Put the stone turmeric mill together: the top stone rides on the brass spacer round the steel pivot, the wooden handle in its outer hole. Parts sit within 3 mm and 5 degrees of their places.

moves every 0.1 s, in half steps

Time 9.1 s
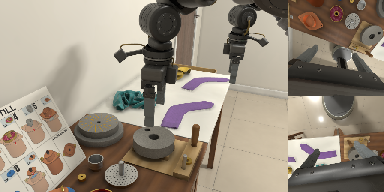C524 R585586483500600500474500404110e598502542 L510578393500600500526500596110e554498349

hold
R500496500 L500496500
R500486500e500486500 L500486500e500486500
R500470500e500470500 L500470500e500470500
R502456500e500456500 L502456500e500456500
R502446500e504450499 L502446500e502450502
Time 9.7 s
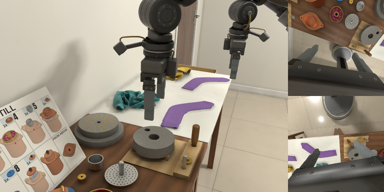C524 R585581483500600500474500404110e598497542 L510574393500600500526500596110e554493350

R502446500e504450501 L502446500e502452502
R500452500e502454500 L500452500e500456500
R500458500e500458500 L500456500e500456500
R498458500e500458500 L498458500e500456500
R500458500e500458500 L500458500e500458500
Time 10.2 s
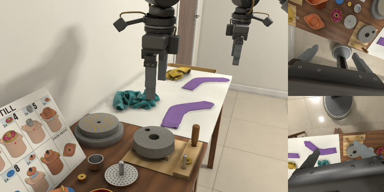C524 R585568483500600500474500404110e599485542 L510560393500600500526500597110e554481350

R500458500e500458500 L500458500e498460500
R502458500e500458500 L502458500e500458500
R500460500e498460500 L500458500e500458500
R500458500e498458500 L500458500e500458500
R500462500e498460500 L500462500e498460498
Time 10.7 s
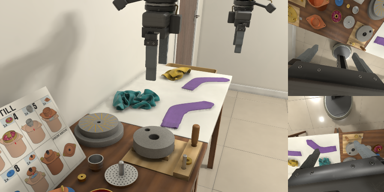C524 R585557483500600500474500404110e598475542 L510549393500600500526500596110e554471350

R500470500e494466499 L500472500e495464497
L500484500
R500496500
hold
hold
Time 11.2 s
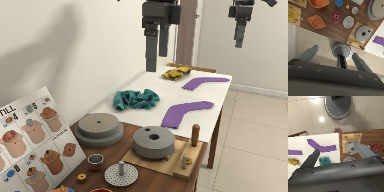C524 R585553483500600500474500404110e598470542 L510545393500600500526500597110e554466349

hold
R502498500
B502500503
B510500514
B523501531
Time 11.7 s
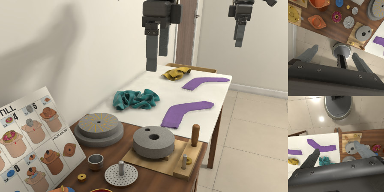C524 R584553482500600500475500403110e595470542 L510545392500600500525500597110e553466348

L493504497 B537502548
B546502559
R485504494 L487508493 B552503566
B552503568
B548503563
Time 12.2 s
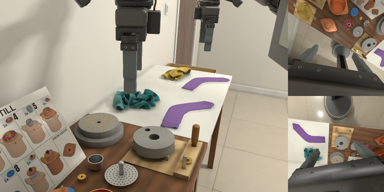C524 R549554467500600500496500400110e549470528 L496546363500600500504500600110e550466330

B540502552
B528501537
R507496505 L507496505 B514500518
hold
L507494509
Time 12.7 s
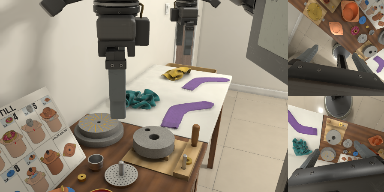C524 R533553456500600500508500400110e526470516 L493546346500600500492500600110e549466320

L505494507
hold
hold
hold
hold
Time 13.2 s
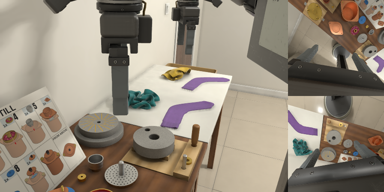C524 R534553457500600500507500400110e526470517 L493546347500600500492500600110e549466321

hold
R507516497500516500460e502492488
R506536489500534500460e495498477
R503560478500554500460e479522462
R504576472500566500460e464546454
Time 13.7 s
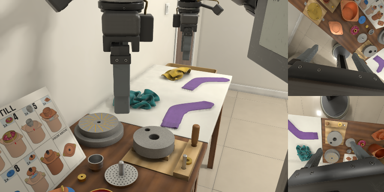C524 R535560455500600500486500401083e525471512 L494545347500600500492500600110e549466321

R506586471500574500460e459558447
R508590473500578500467e462566446
R510592473498582502500e466572444
R510592471498582502500e470574445
R508592471500580500500
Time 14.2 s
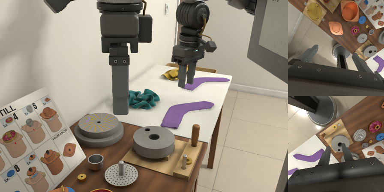C524 R537580448500600500431500427036e515488498 L493545347500600500492500600110e549466321

R508596471500578500500
R508598471500578500500
R508600471500580502500
R508604473500580502500
R508606473498576502500
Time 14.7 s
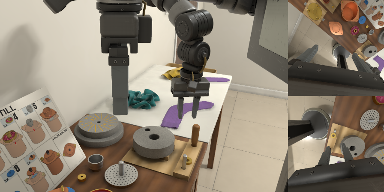C524 R539608440500600500400500496036e511512485 L493545347500600500492500600110e549466320

R508608475498570500500
R505602479500562500500e508590477
R504582486500542502500e508570485
R503556492500522502500e509558497
R503528496e505538505
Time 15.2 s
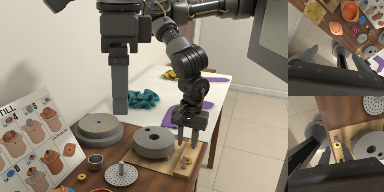C524 R540630435500600500408500539036e513533481 L493545347500600500492500600110e549466320

hold
hold
R500500500500500500500
R500500500
R498510498
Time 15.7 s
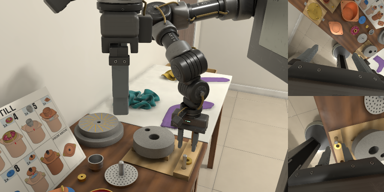C524 R540633435500600500409500540036e513535481 L493545347500600500492500600110e549466320

R495528495
R495542495
R496548497
R498546500498500500500
R500540500
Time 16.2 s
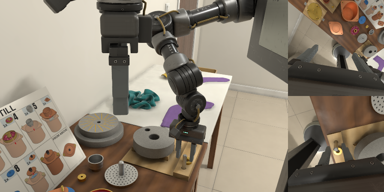C524 R539643434500600500408500540036e515543481 L493545347500600500492500600110e549466320

R500526500
R500512500
hold
R500500500
R500500500500500500464
hold
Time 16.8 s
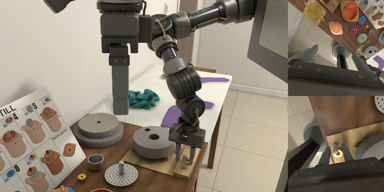C524 R539646434500600500408500540035e516546482 L493545347500600500492500600110e549466320

hold
hold
hold
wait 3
R502486500
R502472500
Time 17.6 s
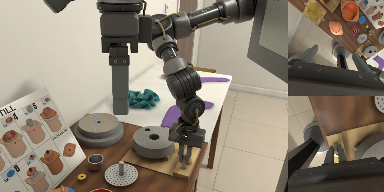C524 R540645434500600500408500540013e515545482 L493545347500600500492500600110e549466320

R500462500
R497458504
R482450513
R461444529
R437448545
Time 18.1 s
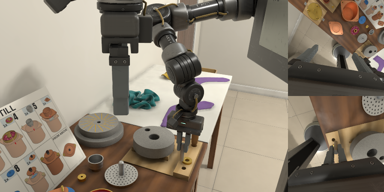C524 R536634437500600500408500540013e513536486 L494545347500600500492500600110e549466320

R420458559 L500500502
R409468567e493454584
R407476569e498460577
R407482569e502464569
R407486567
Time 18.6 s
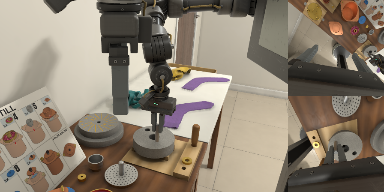C524 R516626451500600499408501540013e511525505 L493545347500600500492500600110e549466321

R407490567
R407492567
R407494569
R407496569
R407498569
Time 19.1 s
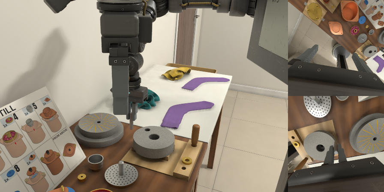C524 R490624470501600499408501540013e513521516 L493545347500600500492500600110e549466321

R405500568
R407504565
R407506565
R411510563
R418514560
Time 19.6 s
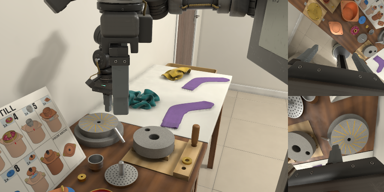C524 R466625487501600499408501540000e512524513 L494545347500600500492500600110e549466321

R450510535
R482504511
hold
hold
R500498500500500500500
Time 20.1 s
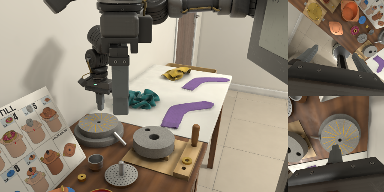C524 R460627492500600500408500540000e512527509 L494545347500600500492500600110e549466321

hold
hold
R505504497500514500534
R511506492500530500500
R518508487500550500500
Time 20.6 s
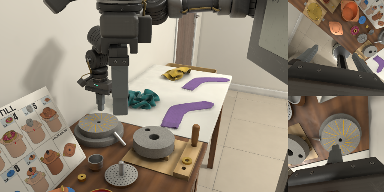C524 R461627491501600499413501549006e512527510 L493545347500600500492500600110e549466321

R520510485500562500500
R525514484500570500500
R523514481500572500500
R523512481500572500500
R525514482500572500500
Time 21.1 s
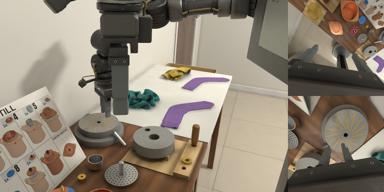C524 R466630487500600499450501586034e513532514 L493545347500600500492500600110e549466321

R525514482500574500500
R523516481500574500500
R523516481500574500500
R523516481500572500500
R525518482500570500500
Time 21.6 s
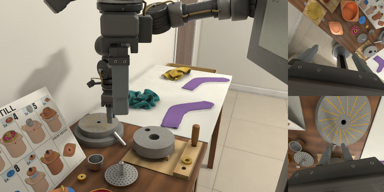C524 R472634482499600500518500598034e515539516 L493545347500600500492500600110e549466321

R521518483500566500500
R518518487500554498500
R512514490500536500500
R507510495500518500500
hold
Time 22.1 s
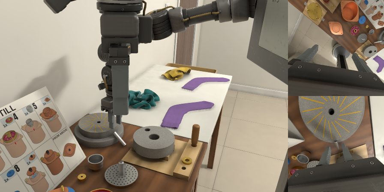C524 R476638479499600500555500583034e517544516 L493545347500600500492500600110e549466321

hold
hold
R500518500
R500534500
R502544500
R500540500500500500500
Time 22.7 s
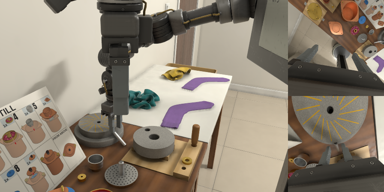C524 R476644479500600500555500583034e517547514 L493545347500600500492500600110e549466321

R500538500
R500534500
R500520500
hold
hold
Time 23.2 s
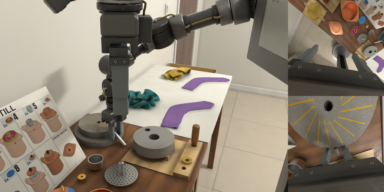C524 R476650479500600500555500583034e518551511 L493545347500600500492500600110e549466321

R500500500500500500466
hold
hold
hold
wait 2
R500482500
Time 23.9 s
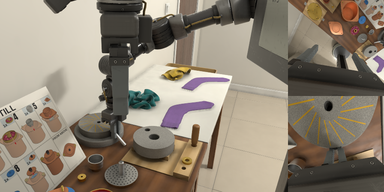C524 R476650479500600500555500583013e518551511 L493545347500600500492500600110e549466321

R500464500
R500450502
R502448502
R495444505503494505500
R490448511508488511500
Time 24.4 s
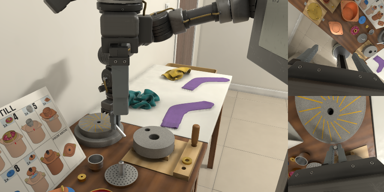C524 R476639479499600501554500584013e517545516 L493545347500600500492500600110e549466321

R484458514511482520500e496466524
R479466519513478524500e500468528
R477474521512474526500
R475478520512474528500
R477484519510476528500
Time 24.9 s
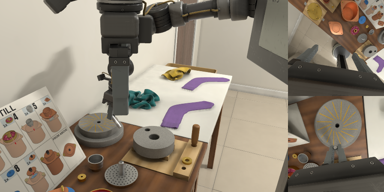C524 R470631484477597509537500593013e517538523 L493545347500600500492500600110e549466321

R475484518510476530500
R477486519510474530500
R475486516508474529500
R477488517506476529500
R478488515503476531500
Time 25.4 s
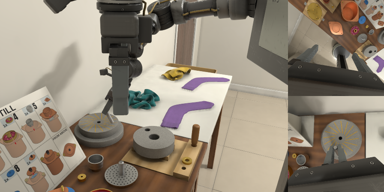C524 R464627488451587508516500599013e521537533 L493545347500600500492500600110e549466321

R477490517501474531500
R476492514499474530500
R478492515499474530500
R478494513499474532500
R480496511497474530500e527508536
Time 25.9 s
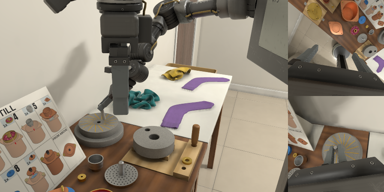C524 R458625492430571495493500600013e528538546 L493545347500600500492500600110e549466321

R480498511496476528500
R484500510494482523500
R489504506497486518500
R495504503e511518508
hold
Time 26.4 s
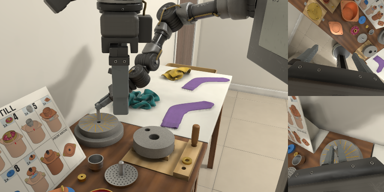C524 R455626494420558483479499598013e532542550 L493545347500600500492500600110e549466321

hold
hold
R500508498498500500500
R500516498496500499500
R500522500
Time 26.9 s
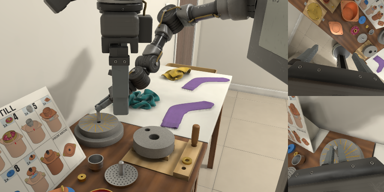C524 R455628494420558482479501598013e533544550 L493545347500600500492500600110e549466321

R500522502
R500526500
R500528498
R500530498
R500530500
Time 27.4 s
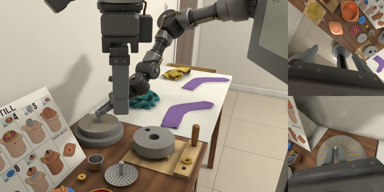C524 R455634494420558482479501598013e533549548 L494545347500600500492500600110e549466321

R500520500
hold
hold
R500502500500500500516
hold
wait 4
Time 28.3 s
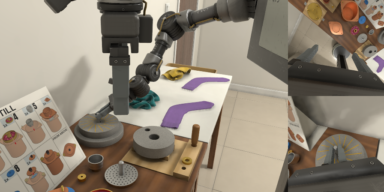C524 R454637494420557482479501598013e533550546 L494545347500600500492500600110e549466321

hold
hold
hold
hold
R502494500
